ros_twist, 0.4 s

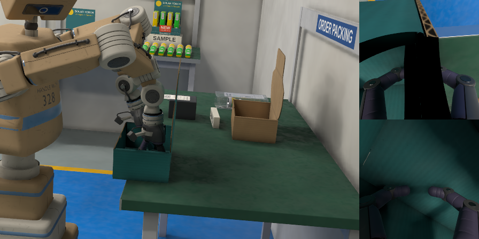R 419 -56 781, 7 7 -100, -63 77 1, 28, tips 0 -23 130, 0 22 130. L 404 133 786, 38 7 -92, 0 100 7, 6, tips 0 10 128, 0 -12 128. Base. Camera 488 -1576 1347, 0 97 -26, 100 2 8

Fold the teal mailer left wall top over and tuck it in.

right_twist: {linear: {x: 0.007, y: -0.004, z: 0.028}, angular: {x: 0.15, y: -0.08, z: -0.33}}
right_gripper: {position: 0.038}
right_thumb: {thumb_x: 0.000, thumb_y: 0.000, thumb_z: 0.000}
right_index: {index_x: 0.000, index_y: 0.000, index_z: 0.000}
left_twist: {linear: {x: -0.001, y: 0.001, z: 0.010}, angular: {x: 0.00, y: 0.00, z: 0.00}}
left_gripper: {position: 0.002}
left_thumb: {thumb_x: 0.000, thumb_y: 0.003, thumb_z: 0.000}
left_index: {index_x: 0.000, index_y: -0.002, index_z: 0.002}
cmd_vel: {linear: {x: 0.000, y: 0.000}, angular: {z: 0.000}}
